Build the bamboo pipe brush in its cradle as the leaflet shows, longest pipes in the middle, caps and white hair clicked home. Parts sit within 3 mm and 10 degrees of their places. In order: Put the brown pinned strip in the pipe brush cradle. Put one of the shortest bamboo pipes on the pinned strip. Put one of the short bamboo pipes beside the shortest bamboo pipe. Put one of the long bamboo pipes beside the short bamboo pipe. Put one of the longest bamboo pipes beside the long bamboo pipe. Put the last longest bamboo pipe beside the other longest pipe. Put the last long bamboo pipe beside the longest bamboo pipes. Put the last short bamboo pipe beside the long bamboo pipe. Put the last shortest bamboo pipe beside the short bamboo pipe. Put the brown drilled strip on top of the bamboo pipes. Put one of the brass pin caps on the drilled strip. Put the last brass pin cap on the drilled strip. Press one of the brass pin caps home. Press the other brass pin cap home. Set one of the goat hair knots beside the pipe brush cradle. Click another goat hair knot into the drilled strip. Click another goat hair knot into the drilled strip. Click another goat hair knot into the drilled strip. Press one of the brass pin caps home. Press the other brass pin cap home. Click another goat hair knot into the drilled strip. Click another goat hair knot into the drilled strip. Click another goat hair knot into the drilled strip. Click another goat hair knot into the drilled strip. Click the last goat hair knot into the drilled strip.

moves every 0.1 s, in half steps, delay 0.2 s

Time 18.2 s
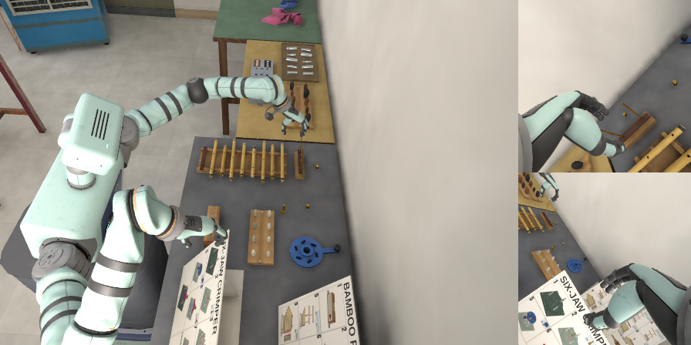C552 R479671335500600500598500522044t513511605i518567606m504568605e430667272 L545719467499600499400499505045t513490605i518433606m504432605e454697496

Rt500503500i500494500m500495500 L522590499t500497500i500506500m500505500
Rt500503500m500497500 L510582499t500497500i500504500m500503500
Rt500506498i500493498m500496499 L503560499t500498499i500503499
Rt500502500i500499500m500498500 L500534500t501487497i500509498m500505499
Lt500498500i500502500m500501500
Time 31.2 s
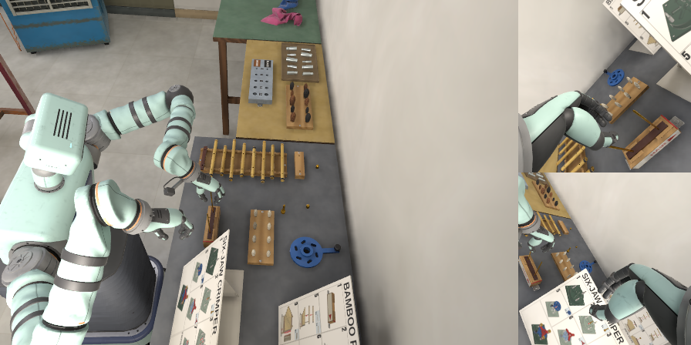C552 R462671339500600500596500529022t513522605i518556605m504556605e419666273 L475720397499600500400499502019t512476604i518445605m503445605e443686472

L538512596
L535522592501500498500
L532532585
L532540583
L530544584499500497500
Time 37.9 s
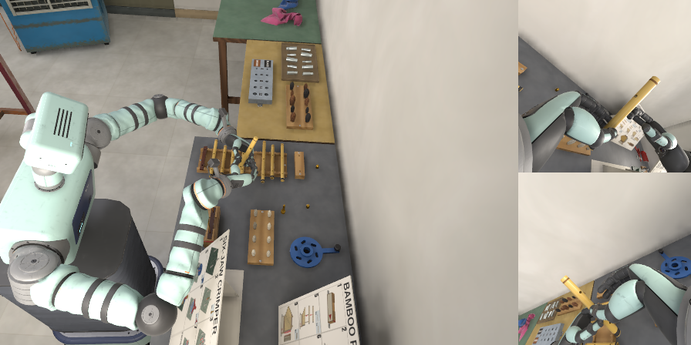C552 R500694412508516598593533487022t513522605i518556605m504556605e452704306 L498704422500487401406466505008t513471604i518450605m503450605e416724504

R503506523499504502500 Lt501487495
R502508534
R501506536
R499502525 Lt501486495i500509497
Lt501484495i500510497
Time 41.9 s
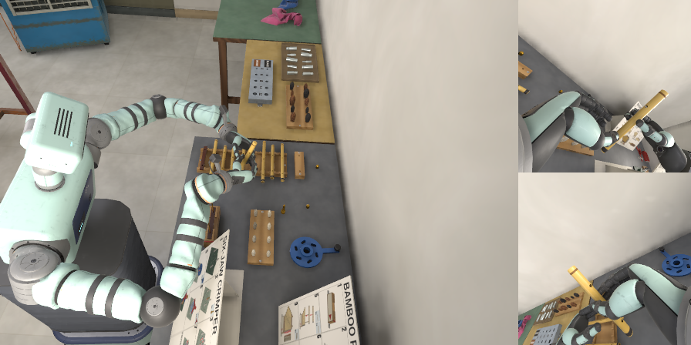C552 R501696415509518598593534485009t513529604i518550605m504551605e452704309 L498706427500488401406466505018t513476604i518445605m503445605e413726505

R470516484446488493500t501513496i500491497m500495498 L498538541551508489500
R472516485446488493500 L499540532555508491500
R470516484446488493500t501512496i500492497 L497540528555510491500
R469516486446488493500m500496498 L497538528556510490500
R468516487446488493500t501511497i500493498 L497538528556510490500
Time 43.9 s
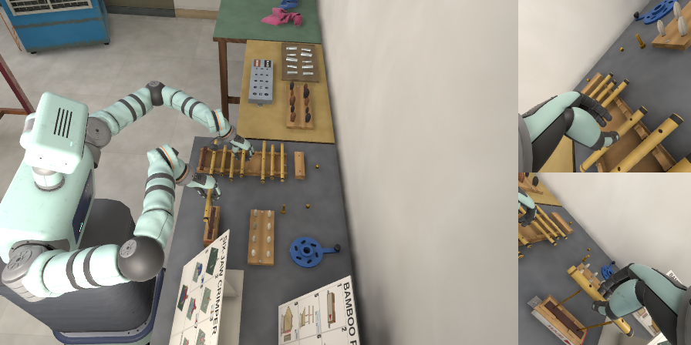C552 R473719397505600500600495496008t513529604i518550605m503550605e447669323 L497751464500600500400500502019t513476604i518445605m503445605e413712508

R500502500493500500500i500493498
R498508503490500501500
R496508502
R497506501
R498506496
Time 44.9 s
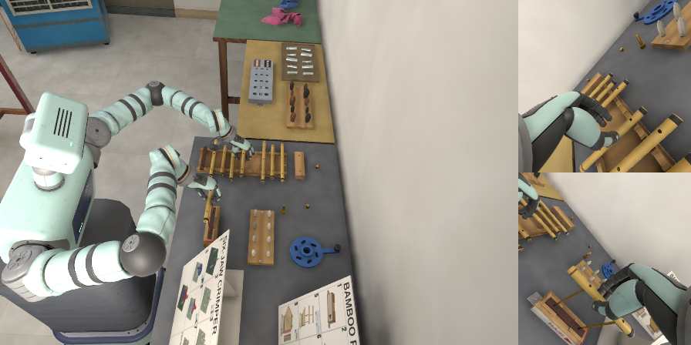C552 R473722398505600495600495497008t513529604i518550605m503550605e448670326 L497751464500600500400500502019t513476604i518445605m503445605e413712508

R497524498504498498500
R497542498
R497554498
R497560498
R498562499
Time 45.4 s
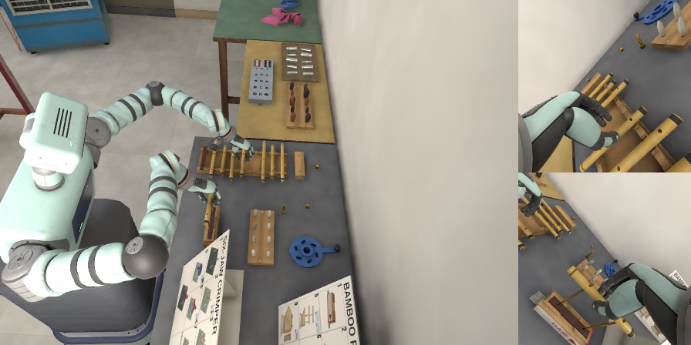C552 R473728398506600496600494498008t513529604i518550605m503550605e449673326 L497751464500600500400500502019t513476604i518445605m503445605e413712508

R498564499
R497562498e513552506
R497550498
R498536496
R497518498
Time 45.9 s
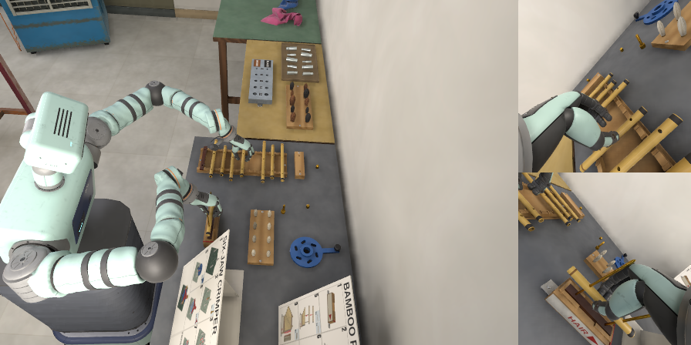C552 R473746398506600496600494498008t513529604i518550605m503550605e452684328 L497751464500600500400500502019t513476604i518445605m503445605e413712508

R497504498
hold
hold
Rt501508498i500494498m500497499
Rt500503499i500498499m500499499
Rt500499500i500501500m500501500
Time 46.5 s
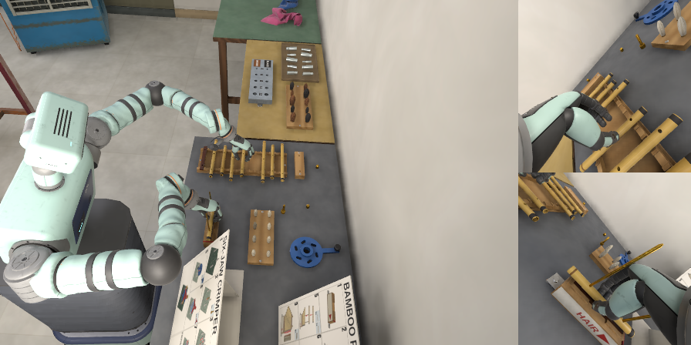C552 R473751398506600496600494498008t513529604i518550605m503551605e453688328 L497751464500600500400500502019t513476604i518445605m503445605e413712508

Rt500499500m500501500
Rt500498500i500502500m500502500
Rt500498500i500503500m500503500
Rt500497500i500503500
Rt500498500
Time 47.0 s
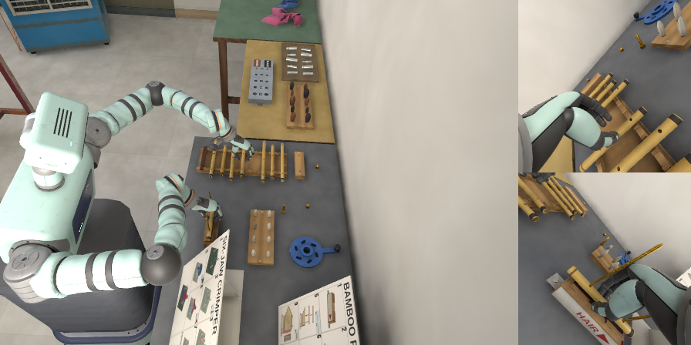C552 R473751398506600496600494498012t513527604i518552605m503552605e453688328 L497751464500600500400500502019t513476604i518445605m503445605e413712508

R498494499t500498500 L498498499
R498476499 L498514499500502500500
R498454499 L499530497500504500500
R498430499t500499500 L499532497
R498412496m500501500 L498528499
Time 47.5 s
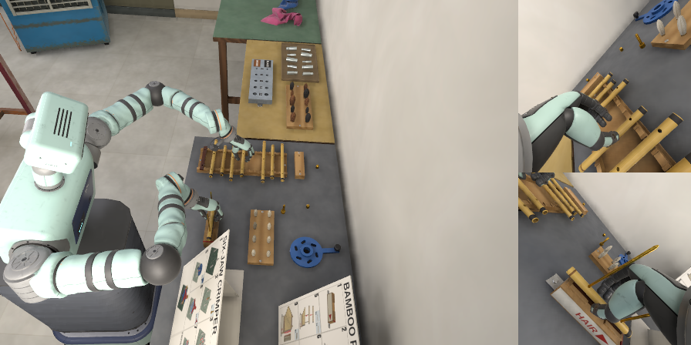C552 R473749398506600496600494498018t512524604i518555605m503555605e453686328 L497753464500600500400500503019t513476604i518445605m503445605e413713508

R497402498 L498514499
R497400493
R495410474
R491428450e483468447
R486458423e486488423
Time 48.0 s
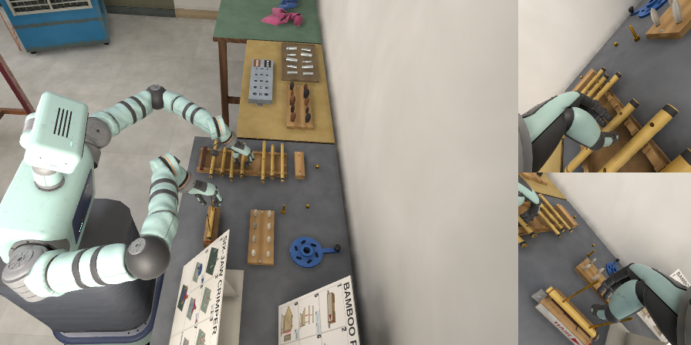C552 R473726398506600497600494498019t512524604i518555605m503555605e449672325 L497759464500600500400500504019t513476604i518445605m503445605e413716508

R483484405
R482492400499498502500
R482488400500494504500 L497496498
R481482401500488504500
R482478402500486504500
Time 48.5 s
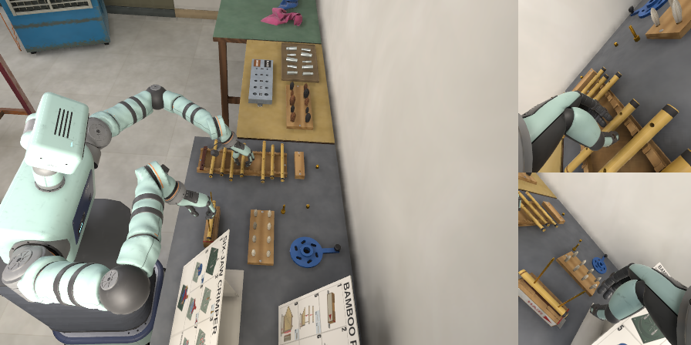C552 R469716377506600497600494499019t512524604i518555605m503556605e442667304 L498759464500600500400500504019t513476604i518445605m503445605e413716508

R483476401500484504500
R482474402501482505500
R484474408501482505500
R486476416500484504500
R489480437500488504500
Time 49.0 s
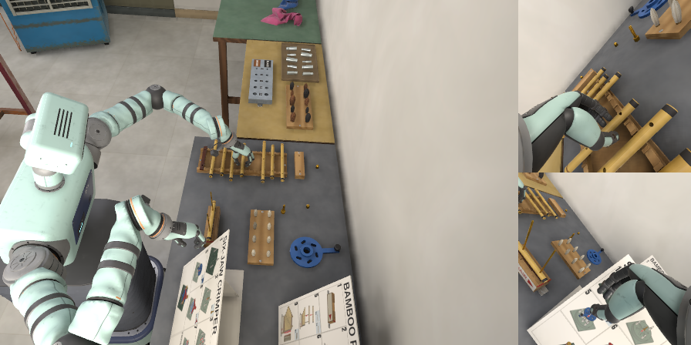C552 R465710351503600499599497513019t512524604i518555605m503556605e425672275 L497759464500600500400500504019t513476604i518445605m503445605e412716508

R493486458
R496492479499498502500
R497496493
hold
hold
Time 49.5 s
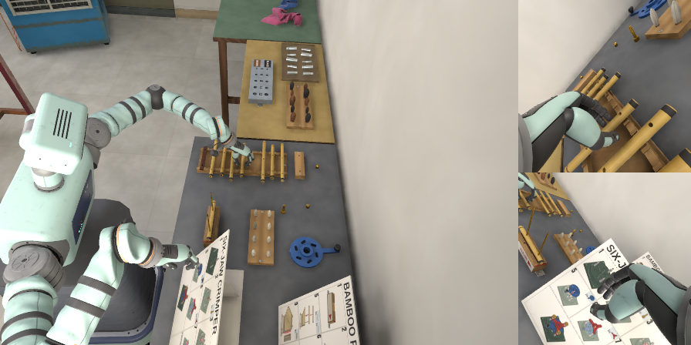C552 R462706336500600500598500522019t512524604i518555605m503556605e410675263 L497759464500600500400500504019t513476604i518445605m503445605e413716508

hold
hold
R497498501
hold
R499498502
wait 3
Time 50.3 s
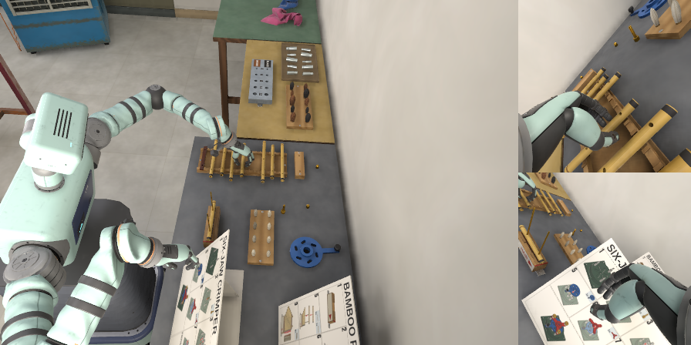C552 R462707337500600500598500522019t512524604i518555605m503556605e410675263 L497759464500600500400500504019t513476604i518445605m503445605e413716508

Lt500496500i500504500m501504500
hold
Lt500496500i500504500m500504500
Lt500497500m500501500
Lt501487496i499508498m500504499
Lt503476490i499514494m500507497
L498486499t503475488i499516493m500509496
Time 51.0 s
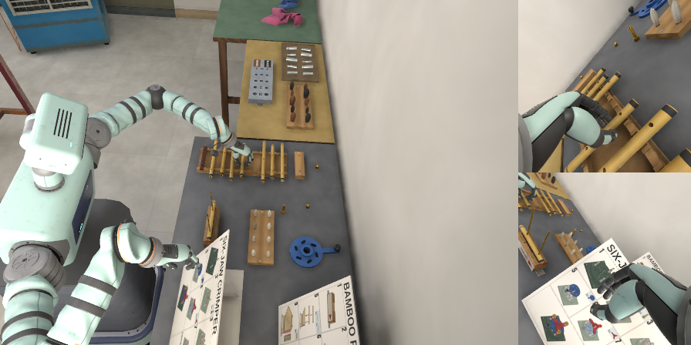C552 R462707337500600500598500522019t512524604i518555605m503556605e411675263 L497759464500600500400500504012t513473604i518449605m503449605e413716508

L498464499t503478490
L495440490t502480491i499514494
L489424472t502482493i499513495m501508497
L483418455t501484494i500511496m501506498
L480420441t501486495i500510497
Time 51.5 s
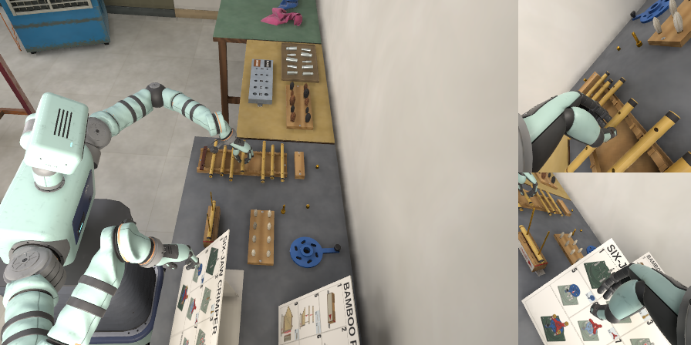C552 R462707337500600500598500522019t512524604i518555605m503556605e411675263 L497752463500600500400500504007t513470604i517450605m503450605e413713508

L478424433t501488496i500509497m500505498
L476424432t500490497i500507498m500504498
L475424430t500492497i500506498
L474426428t500492498m500503499
L474434423t500493498i500505498
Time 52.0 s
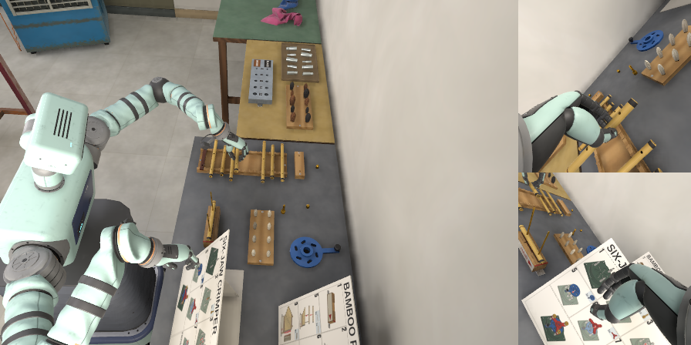C552 R462707337500600500598500522019t512524604i518555605m503556605e411675263 L492731447500600500400500504008t513471604i517450605m503450605e420704504

L471448417t500491497i500506498
L468466410
L467482405i500505498
L467492405t501491497
L465498404
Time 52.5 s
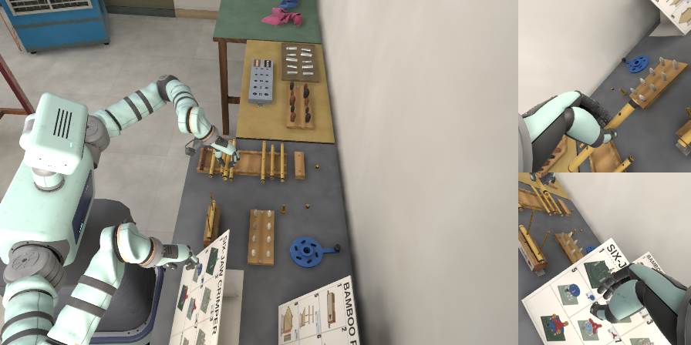C552 R462707337500600500598500522019t512524604i518555605m503556605e411675263 L484716425500600500400500504009t512471604i518450605m503449605e432693492

L466500406500500500500t501489497i499506498m500504498
L467502412t501488496i499507498m500505498
L474506428i499508498
L481510451t501488496
L488508474
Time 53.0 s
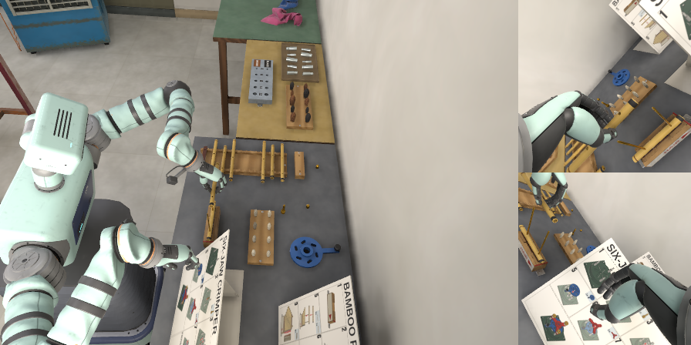C552 R462707336500600500598500522019t512524604i518555605m503556605e411675263 L476716402500600501400500504009t513471604i518450605m503450605e442685473

L494502491t501490497i500507497
Lt501491497i500506498m501504498
Lt500492498i500505498
Lt500493498m500503499
L497498501t500492498
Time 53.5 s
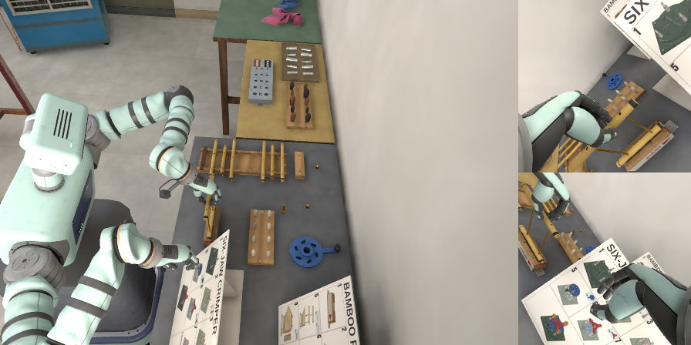C552 R462707336500600500598500522019t512524604i518555605m503556605e411675263 L473719392500600501400500504009t513471604i518450605m503450605e444684467

Li500504499m500503499
L498498503e503512499
Lt501492498
L496498502t501494498
Lt500495499i499503499m500502499
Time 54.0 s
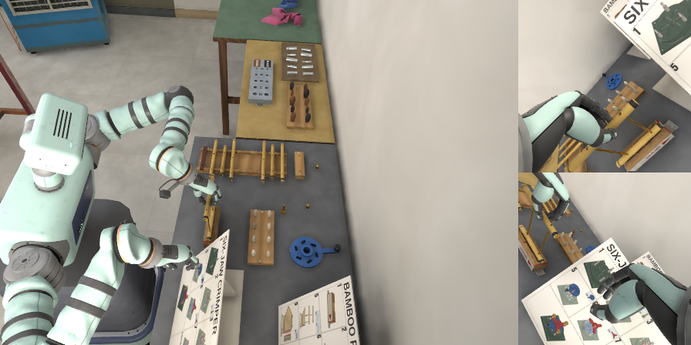C552 R462707336500600500598500522019t512524604i518555605m503556605e410675263 L473719392500600501400500504009t512471604i518450605m503450605e445684467

Lt500496499
Li500502499
L499500502503500499500
L500504500504502498500
L498506499
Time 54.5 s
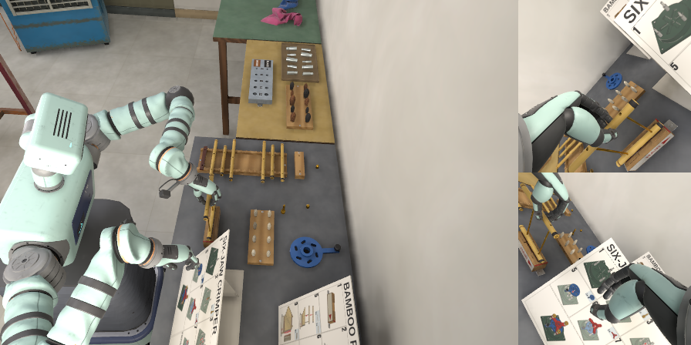C552 R462707336500600500598500522019t512524604i518555605m503556605e410675263 L473719392500600501400500504010t513472605i517450605m503450605e445685467

L497506501t500494498i500503499
L498506503t500493498
L498504503i499504499m500503499
L497502501t500492498i499505499m500504499
Lt501491497m500504498
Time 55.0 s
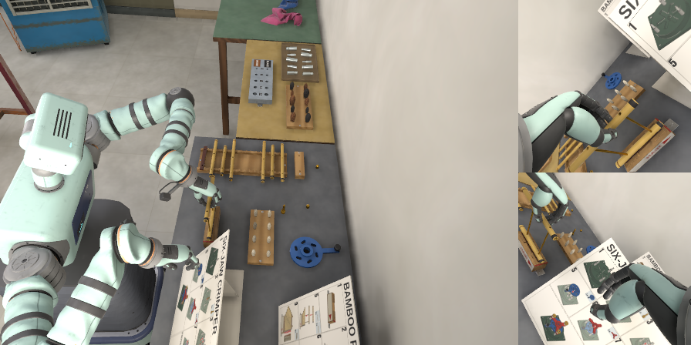C552 R462707336500600500598500522019t512524604i518555605m503556605e410675263 L473721392501600502400501505009t513472604i518450605m503449605e445686467

hold
Lt500493498
Lt500494499i500504499m500503499
hold
L498496503t500494498
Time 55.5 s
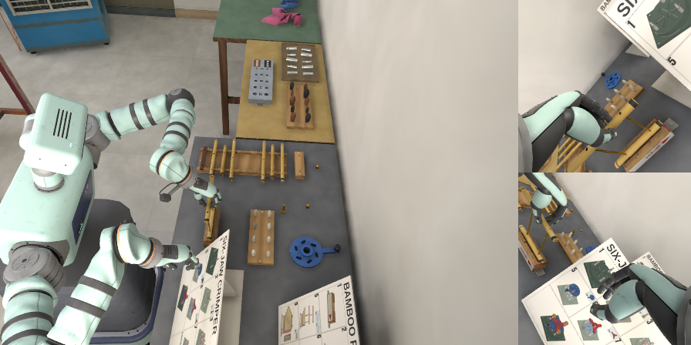C552 R462707336500600500598500522019t512524604i518555605m503556605e410675263 L473722392501600502400501505009t513471604i517450605m503450605e445686466

L498494503t500495498i500502499m501502499
Lt500496498
Lt500497499i500501499m500501499
Lt500495499i500503499m500502499
Lt500491498i500505499m500503499
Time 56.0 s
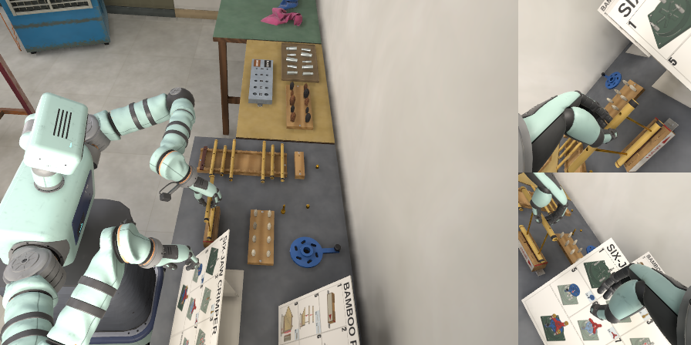C552 R462707336500600500598500522019t512524604i518555605m503556605e410675263 L473722392501600502400501505010t513472604i518450605m504450605e445686467

L497504501t501485495i500509497m500505498
L497514501t501485495i499510497m500506498
L497528501t501487496i499508497
L497542501t501490497i499506498m500505498
L499552502t501492497i500505498m500503498
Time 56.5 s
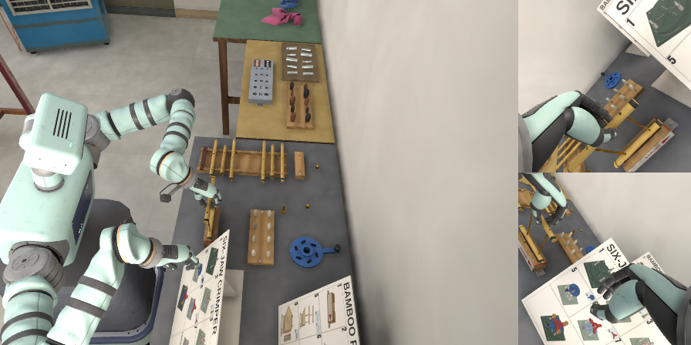C552 R462707336500600500598500522019t512524604i518555605m503556605e410675263 L473723392501600502400501505008t513471604i518450605m503450605e445687467

L497556501t500493498i500504499m500503499e506552501
L497556501t500495498i500503499m501502499
L497556501t500493498
L496552502i500504499
L496540502t500492498i500505499m500503499
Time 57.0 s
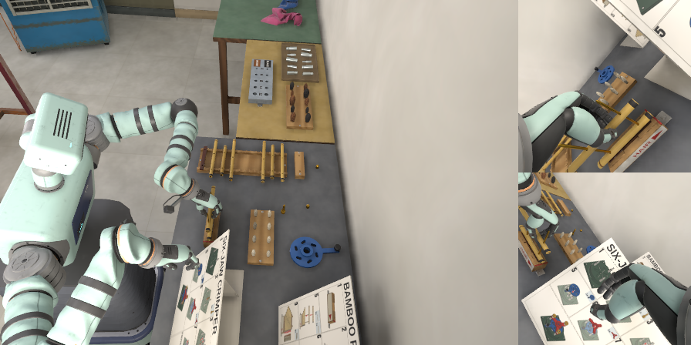C552 R462707336500600500598500522019t512524604i518555605m503556605e410675263 L473736392501600502400500505009t512472604i517450605m503450605e447698467

L497522501t501490497i500506498m500504498
L499508502
Lt500492498i500505498m500504499
Li500504499m500503499
hold
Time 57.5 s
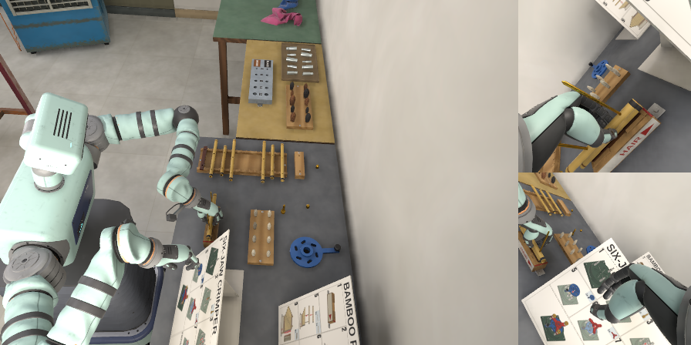C552 R462707336500600500598500522019t512524604i518555605m503556605e410675263 L473748392501600502400500505009t512471604i518450605m504450605e447704467

Lt501492498
Lt500496499i500502499m500502499
Lt500501500i500500499m500501500
Li500499500m500499500
Lt500502500i500498500m500498500
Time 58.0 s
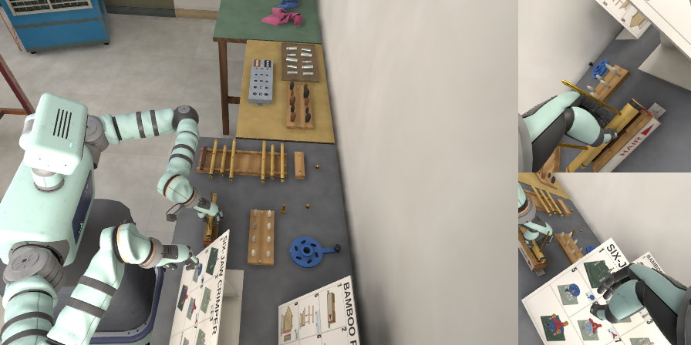C552 R462707336500600500598500522019t512524604i518555605m503556605e410675263 L473748392501600502400501505009t512472605i518450605m504450605e447704467

Lt500502500i500498500m500497500
Lt500503500i500497500m500497500
Lt500503500i500497500m500497500
hold
hold
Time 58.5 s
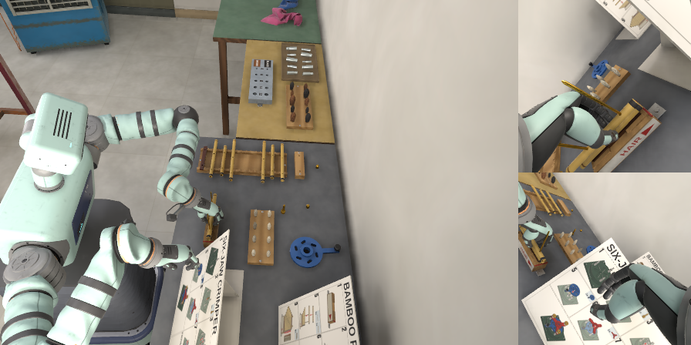C552 R462707336500600500598500522019t512524604i518555605m503556605e410675263 L473748392501600502400501505015t512475605i518447605m503447605e447704467

hold
L497484501
L497460501
L497434501
L497410501
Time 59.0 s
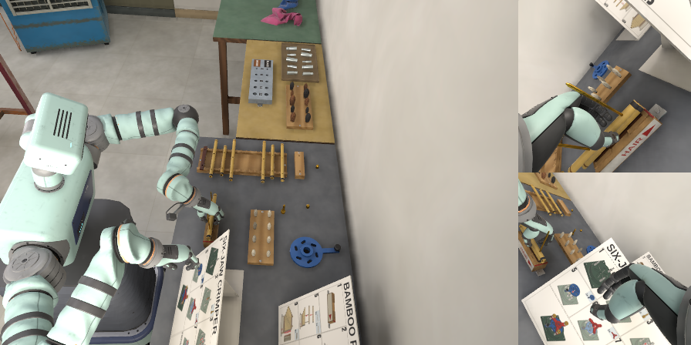C552 R462707336500600500598500522019t512524604i518555605m503556605e410675263 L473745392501600502400501505019t512477605i518445605m503445605e447704467

L500396504e494440499
L507394511
L525416532
L548452560
L564484579
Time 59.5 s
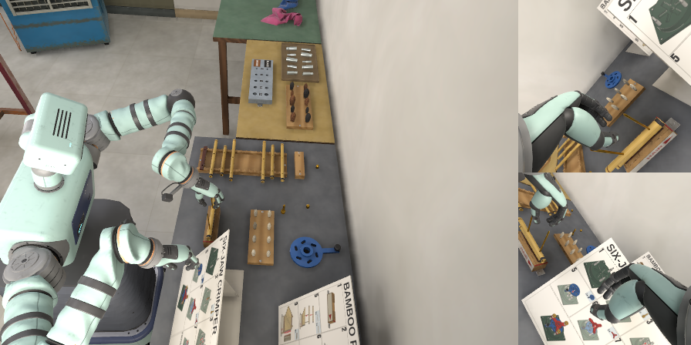C552 R462707336500600500598500522019t512524604i518555605m503556605e410675263 L475721393501600502400501505019t512477605i518445605m503445605e445688467

L568504584
L566516583
L566528580e486556534
L563536576
L563542574
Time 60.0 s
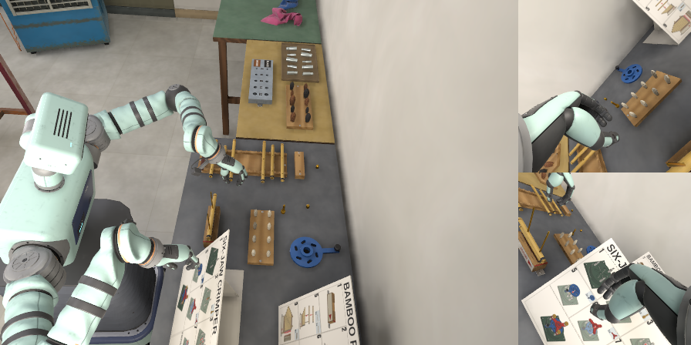C552 R462707336500600500598500522019t512524604i518555605m503556605e410675263 L493720414500600502400500505019t512477605i518445605m503445605e440693480

L563546574498498499500
L563546574
L563546574
L561544573499498497500
L561544573
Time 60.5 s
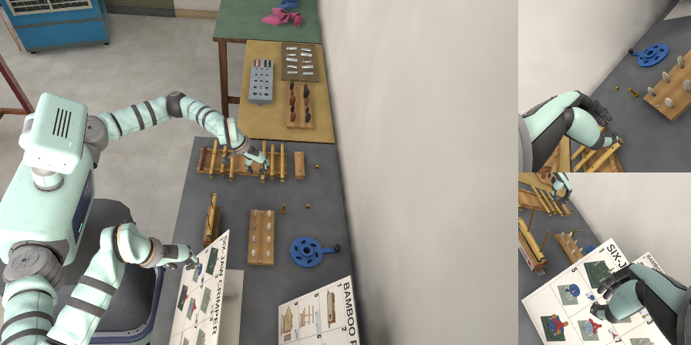C552 R462707336500600500598500522019t512524604i518555605m503556605e410675263 L511732435500600501400500504019t512477605i518445605m503445605e437706486

L562546571
L560546570
L558542566498498499500
L550534556
L534524540
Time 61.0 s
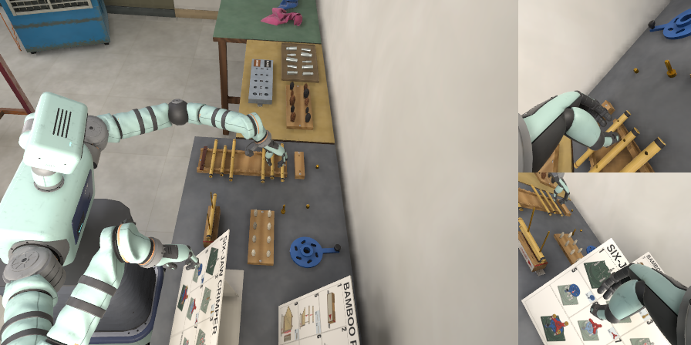C552 R462707337500600500598500522019t512524604i518555605m503556605e410675263 L527744453499600501400499503019t512477605i518445605m503445605e437713484

L520512521
L506502506
hold
hold
hold
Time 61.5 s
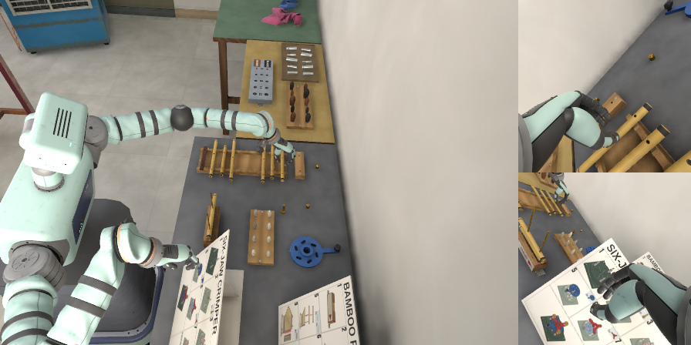C552 R462707336500600500598500522019t512524604i518555605m503556605e410675263 L536751462500600500400500503019t512477605i518445605m503445605e441714478

hold
L498496496
hold
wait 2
L497514498
L497532498500502500500
